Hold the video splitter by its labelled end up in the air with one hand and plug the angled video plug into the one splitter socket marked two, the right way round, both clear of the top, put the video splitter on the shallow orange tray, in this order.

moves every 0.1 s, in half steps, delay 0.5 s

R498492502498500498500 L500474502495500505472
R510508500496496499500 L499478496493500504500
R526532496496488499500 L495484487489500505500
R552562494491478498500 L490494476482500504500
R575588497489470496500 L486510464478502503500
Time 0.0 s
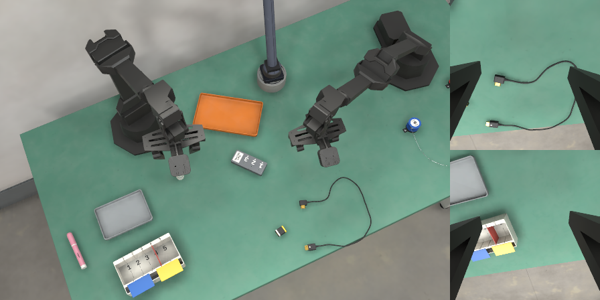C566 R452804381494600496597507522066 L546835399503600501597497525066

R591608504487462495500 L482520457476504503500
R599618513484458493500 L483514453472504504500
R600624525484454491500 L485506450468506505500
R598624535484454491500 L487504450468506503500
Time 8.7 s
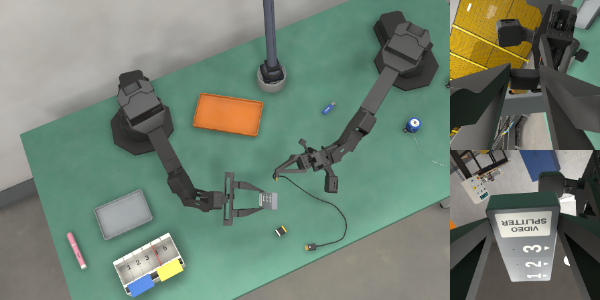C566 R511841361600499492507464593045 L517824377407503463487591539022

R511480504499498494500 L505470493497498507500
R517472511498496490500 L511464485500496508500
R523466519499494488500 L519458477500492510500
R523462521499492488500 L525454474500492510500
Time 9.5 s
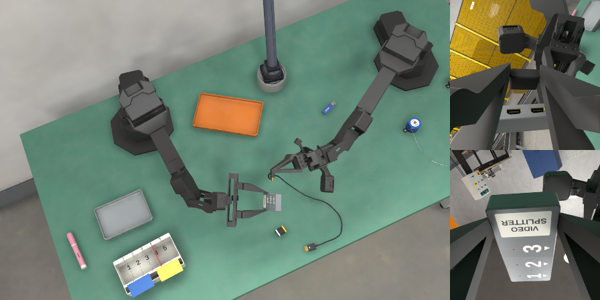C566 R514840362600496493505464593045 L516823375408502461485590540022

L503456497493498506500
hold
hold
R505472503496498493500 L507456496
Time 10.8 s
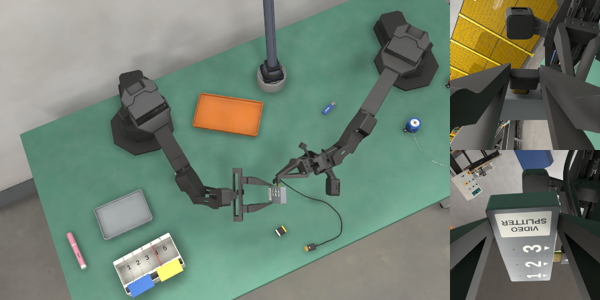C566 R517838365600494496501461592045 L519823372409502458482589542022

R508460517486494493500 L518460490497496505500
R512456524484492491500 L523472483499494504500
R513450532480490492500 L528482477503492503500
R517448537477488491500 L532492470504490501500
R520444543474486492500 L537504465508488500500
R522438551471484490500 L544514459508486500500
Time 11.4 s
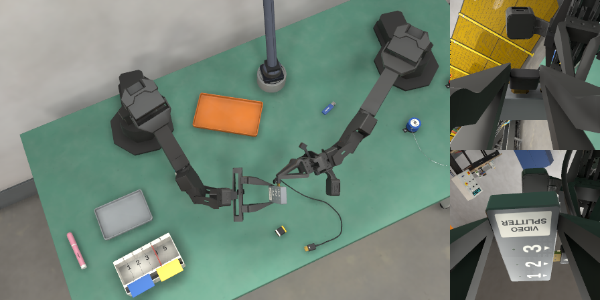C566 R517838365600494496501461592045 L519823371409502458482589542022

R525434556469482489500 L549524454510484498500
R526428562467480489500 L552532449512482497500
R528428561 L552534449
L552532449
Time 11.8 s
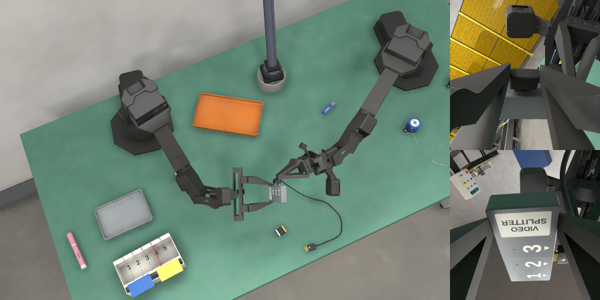C566 R517838366600493497500462593045 L519823371409502458481588543022

R527428555471482488500
hold
hold
R520436545477486489500 L539516463505488497500
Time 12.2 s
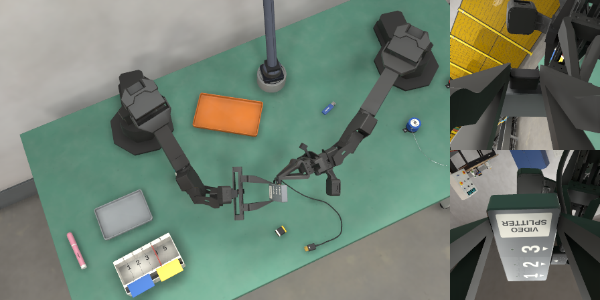C566 R517838367600494499499465594046 L520824371410502456480587545022

R514444534481490490500 L529502475502492498500
R509450523486492491500 L518484488498496500500
R502458510490496492500 L508468500495500503500
R498466498494500493500 L499452513491502504500
R492472490499504494500 L491440523489506507500
R491474488 L489438523
R491476488501504496500 L489438523489506507500
L489438523
hold
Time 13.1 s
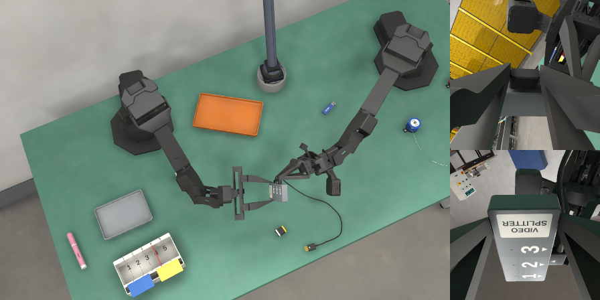C566 R517838367600493500498465594046 L520823371410502457480587545022

hold
R494472493497502495500 L498430519490502508513
R498470498495500495500 L505424515
L507424513490500508500
R500470502493500495500 L512424510
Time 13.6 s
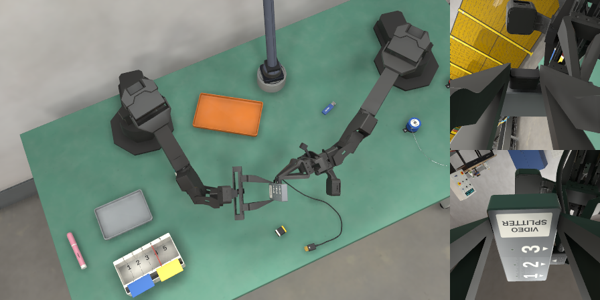C566 R517838367600493500498464593046 L520823371410502457481588544022

hold
hold
hold
hold
R500468502 L519426522
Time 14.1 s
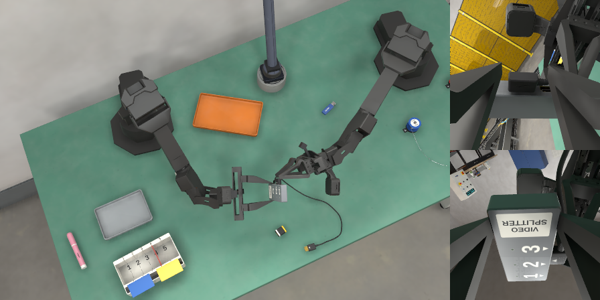C566 R517838367600493499498464593046 L519823372410501457481588544035

R497468505491498496500 L531424536
R484474522485490499500 L543420548490500508500
R470482541478480503500 L548418551
R461494554469464509500 L547422543
R460500560462452513500 L540428532
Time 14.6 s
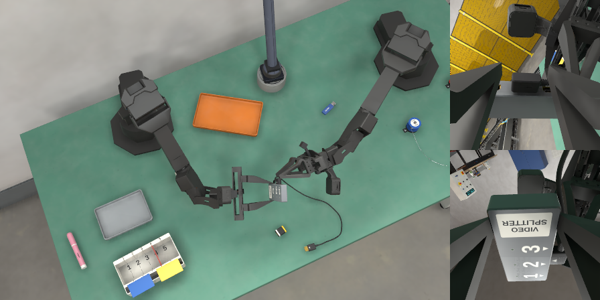C566 R517838367600493499498464593046 L520823372410501457480588544035

R465506561457442518500 L534434523
R470508558455438518500 L528438516491500506500
R476514557455438518500 L526438515
R478518556455438518500 L526438515491500506531
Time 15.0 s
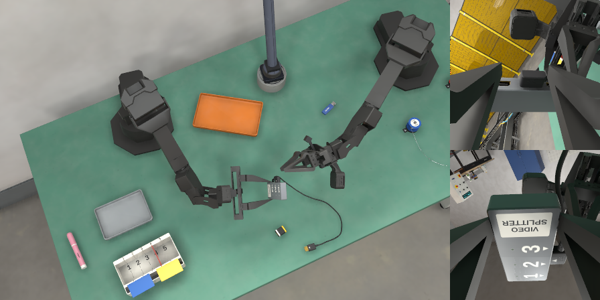C566 R515840370600496506493468594046 L524821377410501457480588544035

R482520555454438516500 L524438515
R484516557454436514500 L524440515
R488512558452436513500 L524440517
R489508560451436511500 L524442517
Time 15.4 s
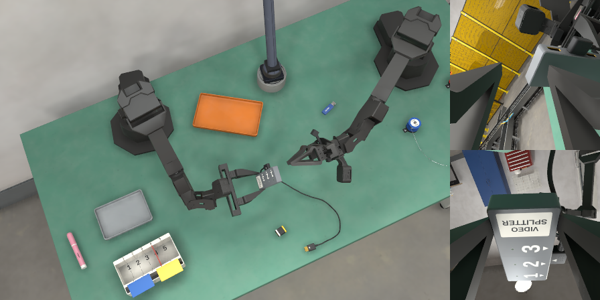C566 R508844379593510535467484593045 L528820380410501457480588544035

R491506559451438509500 L522440518
R491504559450438507500 L522440518
R491502561448438506500 L522442518489500505500
R489498562448438504500 L523442519
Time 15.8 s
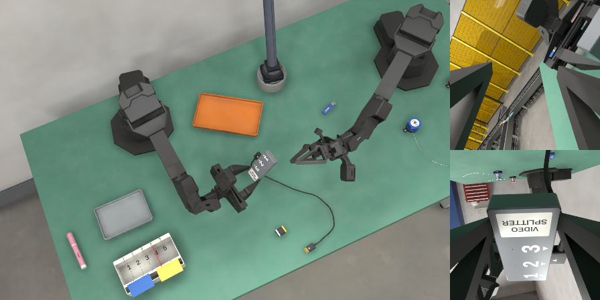C566 R504849388572532561435501576046 L531819381410501457480588544063

R490494564447438502500 L523442519
R490490566445438500500 L523442519
R491492568445436500500 L522442518
R491496568444436498500 L522444518491500506500
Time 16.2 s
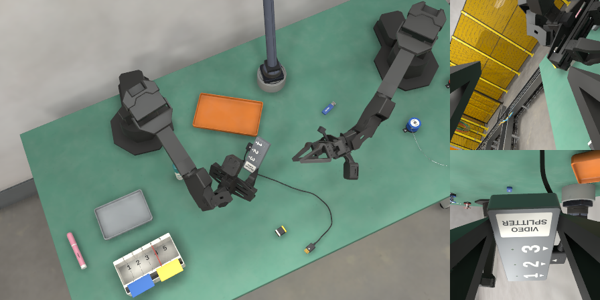C566 R501853395551549571416510553046 L533819382410501457480587544066

R490502572446436498500 L522446518
R486508575448438497500 L520446518
R483512580450438497500 L518446516
R481512580452440496500 L516446515
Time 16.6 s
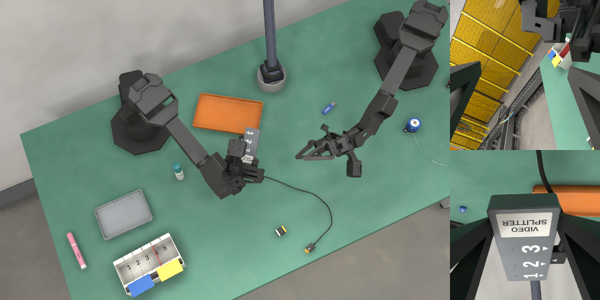C566 R499857405523568570403514519046 L535818383410501457480588544066

R482512582454444494500
R482514582459450493500
R485512581466460493500
R486510577474470494500
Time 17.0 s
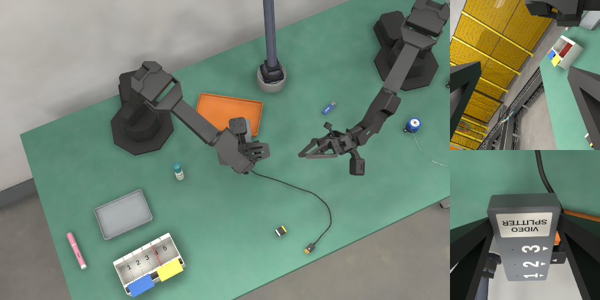C566 R496861414500584554402512481046 L537818384410501457480588544066

R491504568482482494500
R494498555490488492500
R498492537
hold
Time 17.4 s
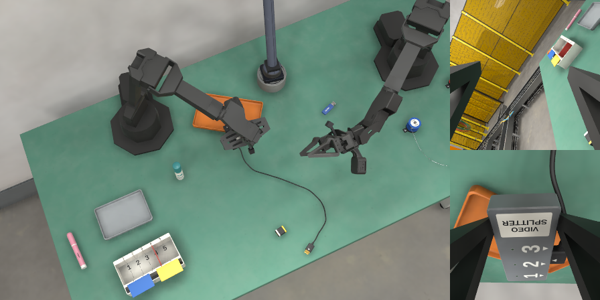C566 R493866426486593533413504451046 L538818385410501457480588544066

hold
hold
hold
hold
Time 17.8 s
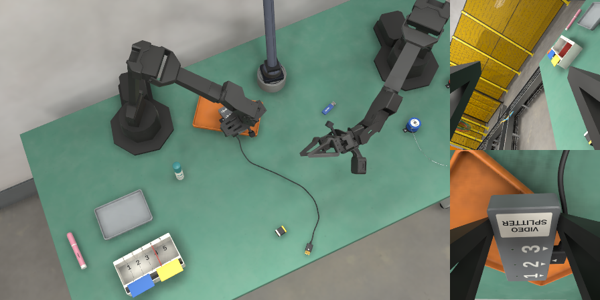C566 R491870437483596523419500441046 L538818385410501457480588544066

R511490504499496494500
R516502507499490496500
R522512514502480498500
R527518521504472499500
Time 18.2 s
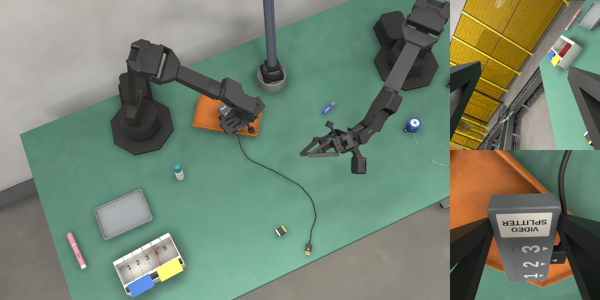C566 R491871438483596523419500441046 L538818385410501457480588544066

R528520526504468499500
R527516527504470499500
R519516522502476500500
R514518515502484500500
R510516508
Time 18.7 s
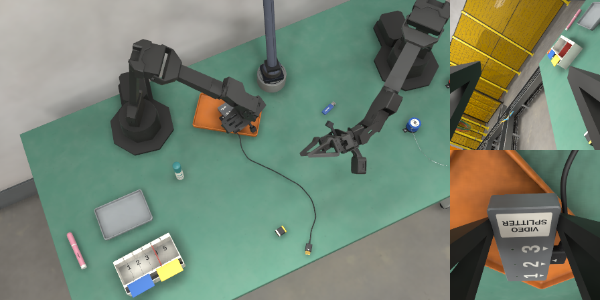C566 R493873439481596523424500435046 L538818385410501457480588544066

R509512504
R509506502
hold
hold
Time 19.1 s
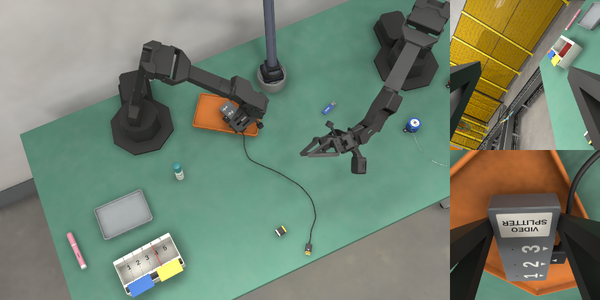C566 R495877443476595521434500425046 L538818385410501457480588544066

hold
R509486496497500495500
R512472491496500491510
R514470491
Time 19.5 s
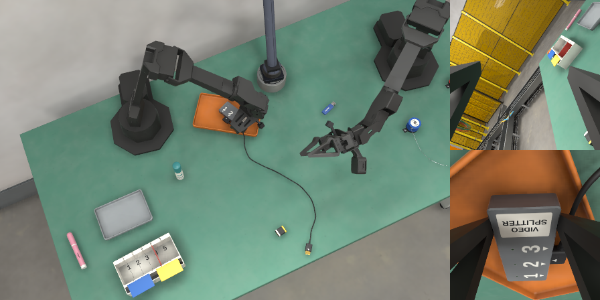C566 R495878443476595521435501424045 L538818385410501457480588544066

hold
R515468493
R513464495
R506444499
R495420503500500492511
R472404502
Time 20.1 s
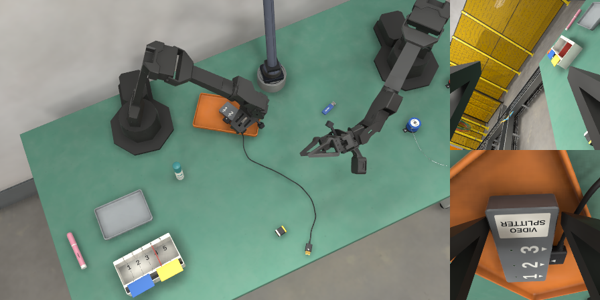C566 R495878443476595520436500424055 L538818385410501457480588544066

R449400501501500494500
R434406500499500494500
R433416501
R439426501499500494500
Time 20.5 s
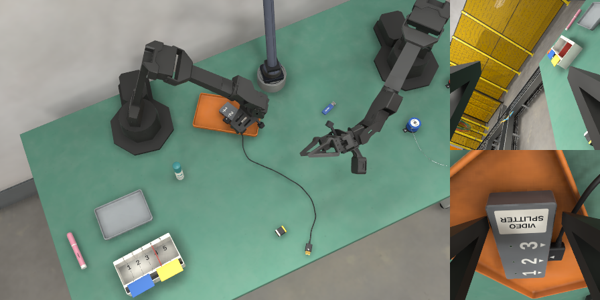C566 R494873443476595520435500424066 L538818385410501457480588544066

R449434501
R465450500
hold
hold
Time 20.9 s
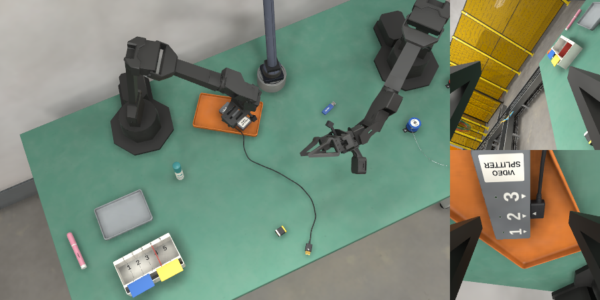C566 R485862443476595520435500424066 L538818385410501457480588544066

hold
hold
R498484498
hold
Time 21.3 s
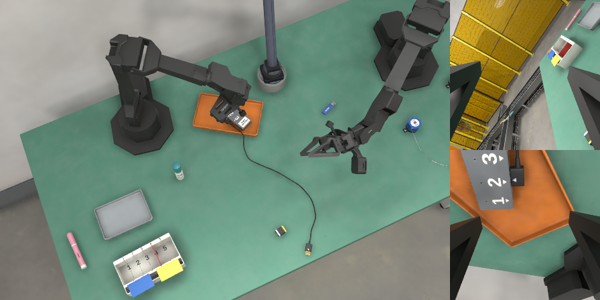C566 R481856443476595520435500424066 L538818385410501457480588544066

hold
hold
hold
hold
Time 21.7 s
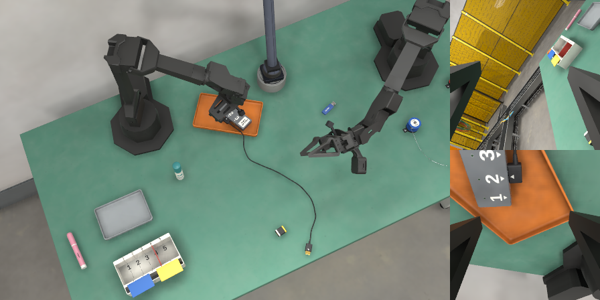C566 R480856443476595520435500424066 L538818385410501457480588544066

hold
hold
hold
hold
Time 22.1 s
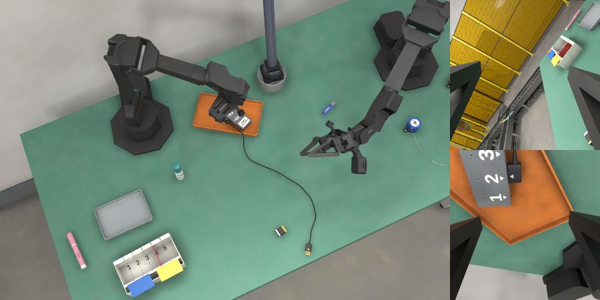C566 R480856443476595520435500424066 L538818385410501457480588544066

done
